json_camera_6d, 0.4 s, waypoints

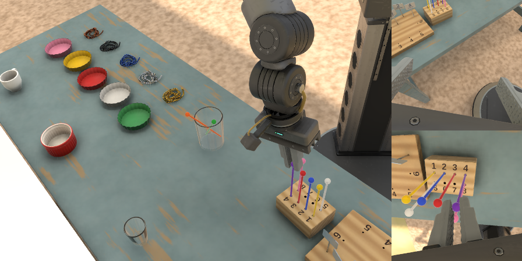R 198 65 824, 29 70 65, -73 -28 62, 10. L 592 -99 742, -65 51 56, 14 -64 75, 110. Camera 834, -12 -67 -73
{"right": {"position": [0.198, 0.065, 0.824], "rotation": [-0.619, 0.655, -0.433, -0.731, -0.279, 0.623], "gripper": 0.010}, "left": {"position": [0.592, -0.099, 0.742], "rotation": [-0.745, -0.567, -0.351, 0.135, -0.644, 0.753], "gripper": 0.110}}

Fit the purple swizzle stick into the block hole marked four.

{"right": {"position": [0.198, 0.068, 0.827], "rotation": [-0.620, 0.654, -0.433, -0.730, -0.279, 0.623], "gripper": 0.025}, "left": {"position": [0.592, -0.099, 0.742], "rotation": [-0.745, -0.567, -0.351, 0.135, -0.644, 0.753], "gripper": 0.110}}
